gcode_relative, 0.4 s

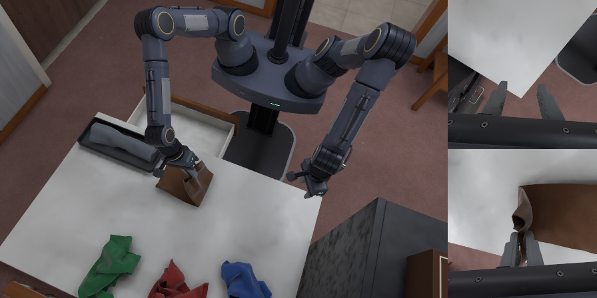R 566 -122 914, 0 43 -90, -1 -90 -43, 10. L 484 255 952, 0 0 -100, -87 -50 0, 44. Base. Camera 959 98 1940, -45 -13 -88, -36 93 5

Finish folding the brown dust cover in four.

T1 G91 G1 X-0.5 Y-32.8 Z-13.0 A4.9 B0.0 C0.0 S5.6
